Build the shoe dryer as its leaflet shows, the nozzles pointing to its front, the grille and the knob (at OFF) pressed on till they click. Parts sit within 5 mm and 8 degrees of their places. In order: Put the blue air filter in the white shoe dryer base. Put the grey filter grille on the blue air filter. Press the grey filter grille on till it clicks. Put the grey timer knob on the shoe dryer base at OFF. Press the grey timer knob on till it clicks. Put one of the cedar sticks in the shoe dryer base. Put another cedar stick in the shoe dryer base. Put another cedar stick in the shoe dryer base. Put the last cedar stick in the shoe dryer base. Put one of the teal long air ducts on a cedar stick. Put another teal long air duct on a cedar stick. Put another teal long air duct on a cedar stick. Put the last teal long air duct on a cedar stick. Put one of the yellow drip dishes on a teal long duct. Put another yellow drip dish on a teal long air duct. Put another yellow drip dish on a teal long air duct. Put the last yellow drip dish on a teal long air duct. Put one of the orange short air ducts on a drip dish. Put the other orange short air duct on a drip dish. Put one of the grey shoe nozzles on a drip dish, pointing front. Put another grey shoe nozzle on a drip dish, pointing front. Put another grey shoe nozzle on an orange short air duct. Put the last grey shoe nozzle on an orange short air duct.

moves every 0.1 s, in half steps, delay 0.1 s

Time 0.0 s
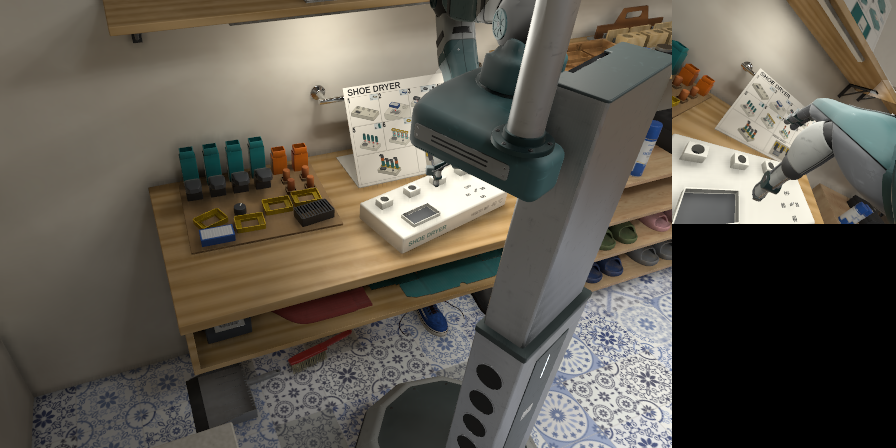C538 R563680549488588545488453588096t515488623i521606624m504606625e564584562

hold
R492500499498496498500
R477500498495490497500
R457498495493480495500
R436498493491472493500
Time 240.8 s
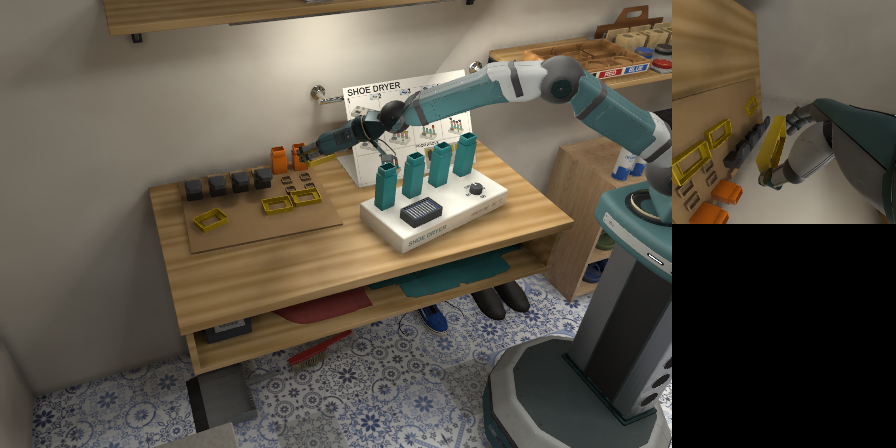C538 R498679560456565562415491449074t515502624i524593625m506590625e625614527

Ri500493501m500496500 B427500500
Rt501512501 B428500500
Ri499492501m500495500 B430500500
Rt501513500 B433500500
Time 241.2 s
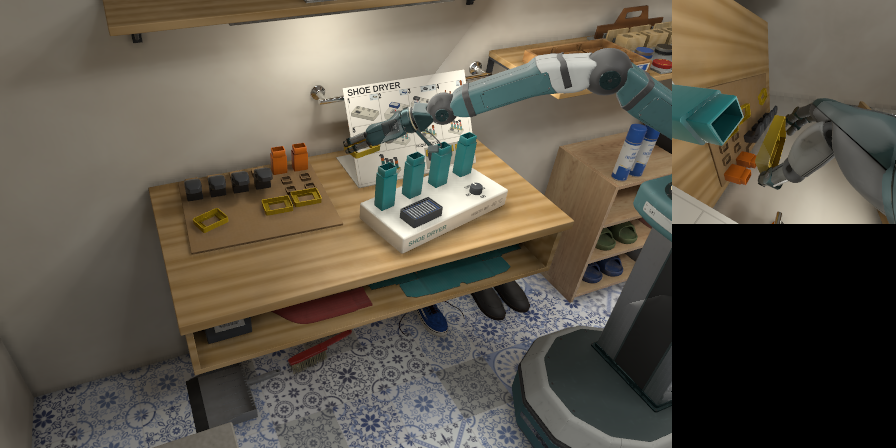C538 R527679571456565562415491449074t515502625i524593626m506590625e654614538

B436500499
B439500499
B441500500
B445500500
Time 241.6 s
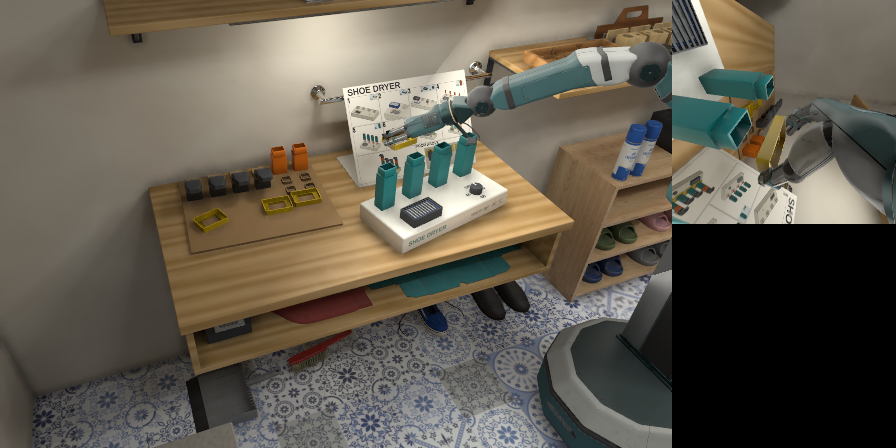C538 R548679580456565562414491449074t515502625i524593626m506590625e673614546

B450500500
B454500500
B458500500
B463500500
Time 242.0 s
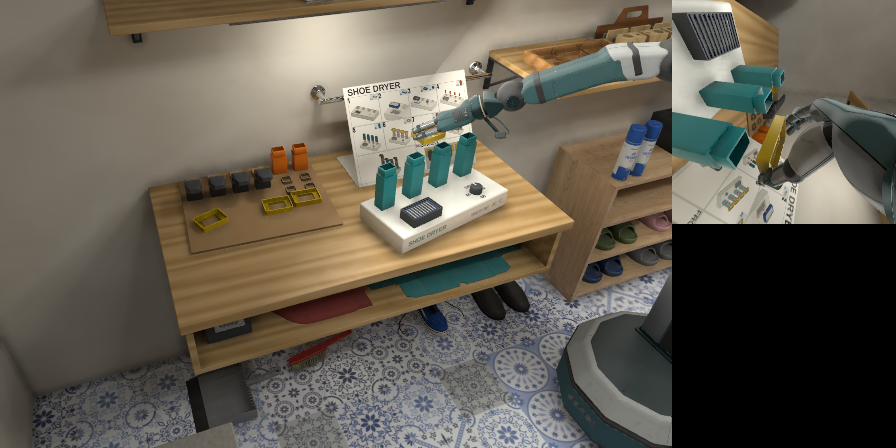C538 R570679589456565562414491449074t515502625i524593626m506590625e697614556

B468500500
B473500500
B479500500
B484500500
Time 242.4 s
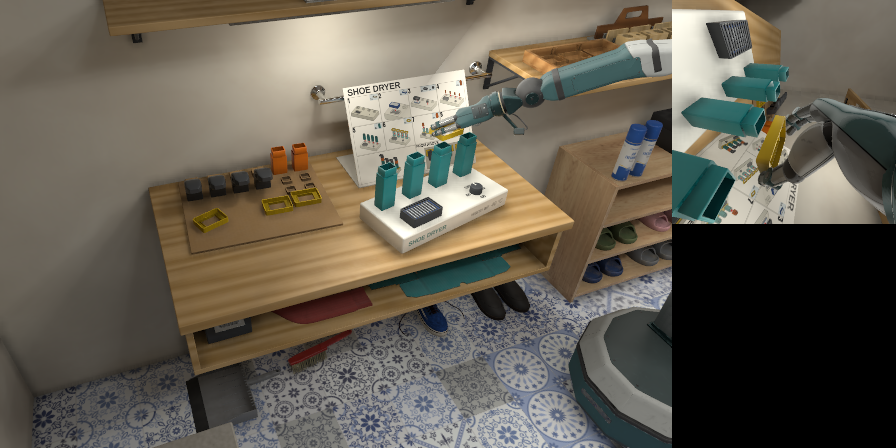C538 R582679594456565562414491449074t515502625i524593626m506590625e709614560

B489500500
hold
hold
hold
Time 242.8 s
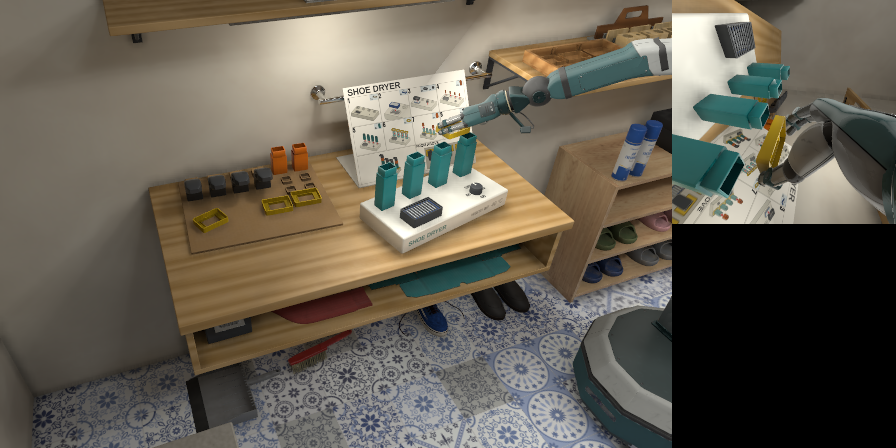C538 R584679595456565562414491449074t515502625i524593626m506590625e711614561

hold
hold
B498500500
B487500500
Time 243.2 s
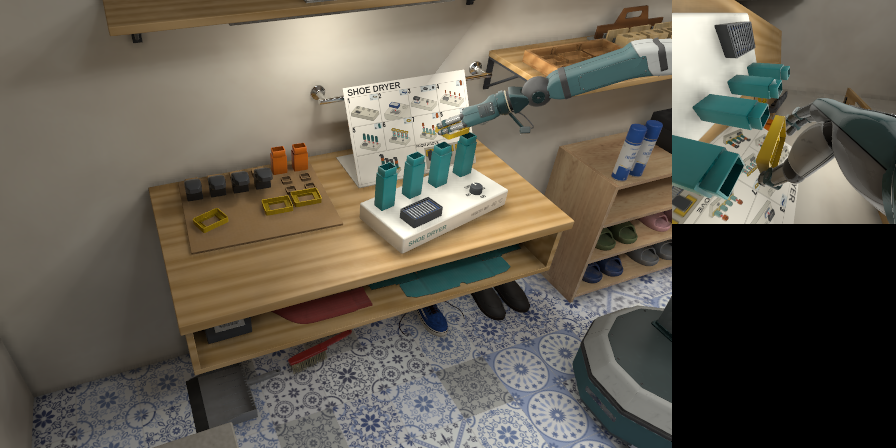C538 R584679595456565562414491449074t515502625i524593626m506590625e711614561

B472500500
B460500500
B457500500
B464500500
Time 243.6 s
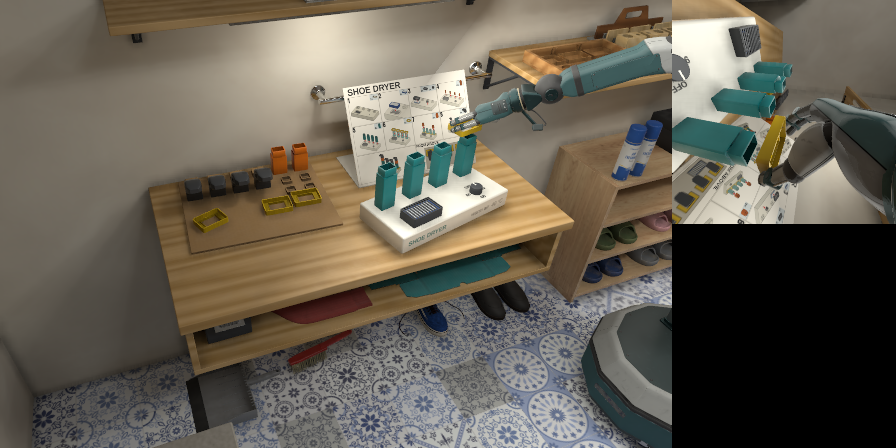C538 R598679600456565562414491449074t515502625i524593626m506590625e725614567

B479500500
hold
Rt502513500
hold
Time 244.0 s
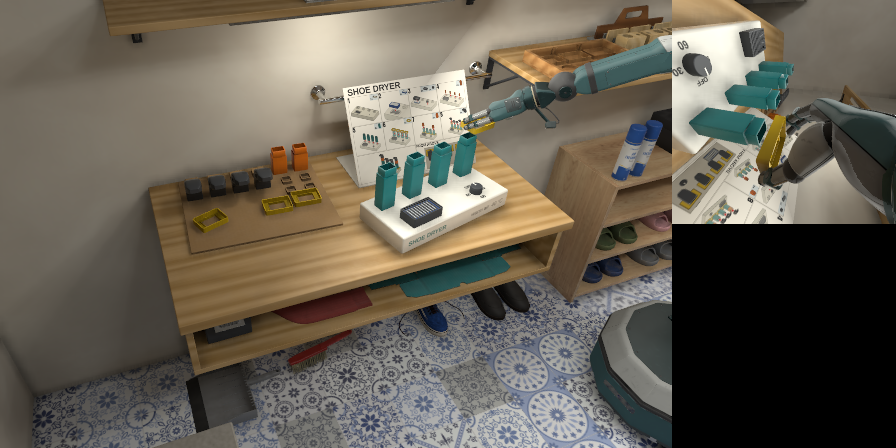C538 R603679602456565562414491449074t515502625i524593626m506590625e730614569

hold
hold
hold
hold
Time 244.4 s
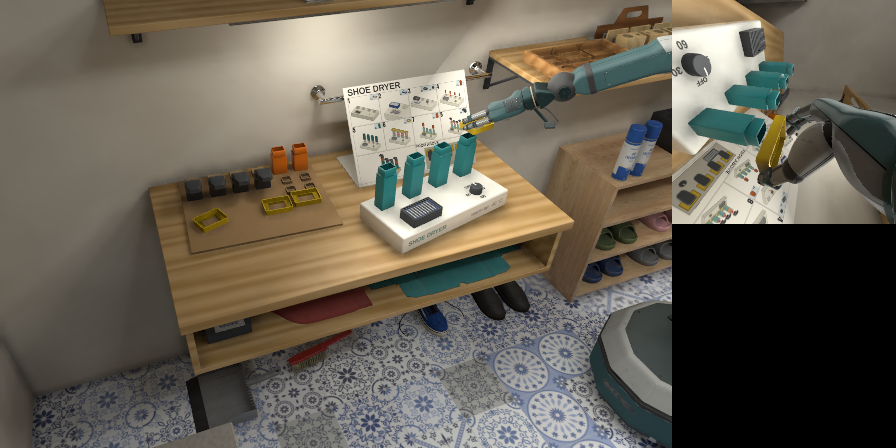C538 R603679602456565562414491449074t516503624i524593626m506590625e730614569

hold
R489508496502498502500
R480518489504496501500
R476530488504496501500
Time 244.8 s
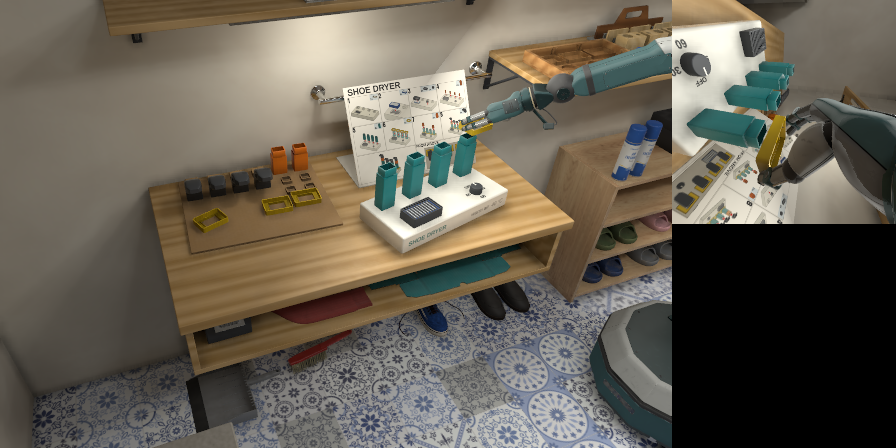C538 R601681601455564563415492448074t516503624i524593626m506590625e728616568

R480534489503496504500
R489536494
R496528499
R500516500
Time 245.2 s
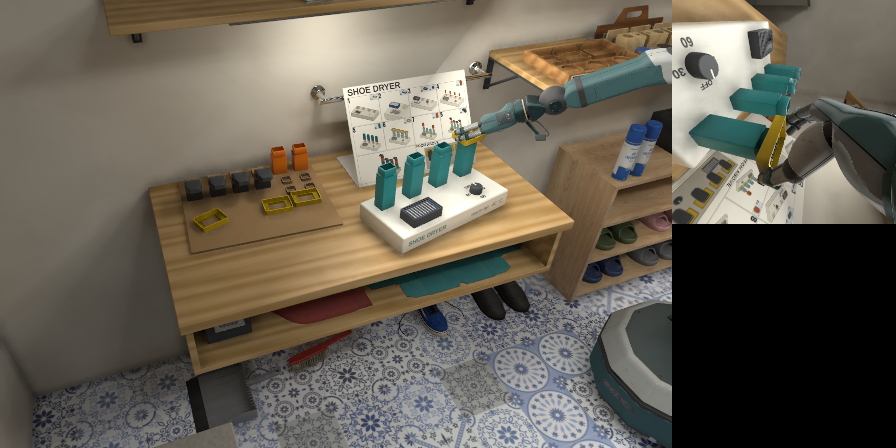C538 R597688600453562563416491446074t516503624i524593626m506590625e725622568

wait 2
Rt500513500
hold
R498500500498500498500
R498500500497502496500
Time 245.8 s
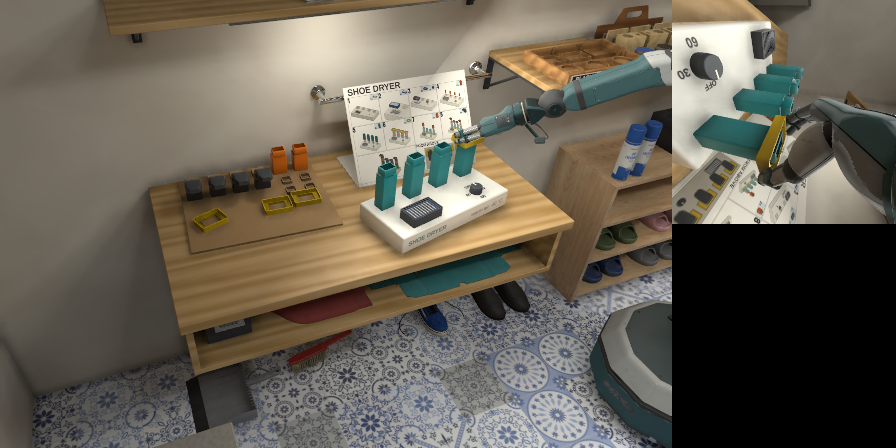C538 R598689600453562563416491446074t516503624i524593626m506590625e725622568

R498502502497502496500
R498500502497502496500
R498500500t500512500i500492500
hold
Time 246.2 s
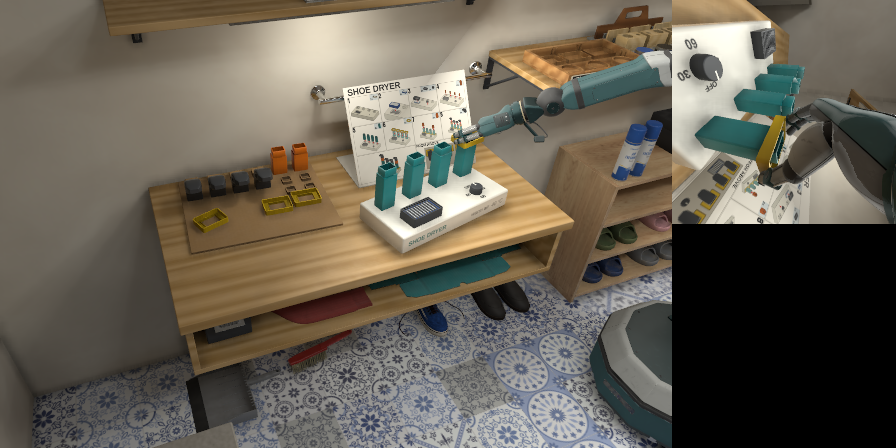C538 R597689600456565562415492447074t515503624i524593626m506590625e725624568

hold
Rt500510501i500494501m499496500
R500500500498500498500t500507501i500496501m499498500
R494498503494502491500t501506501
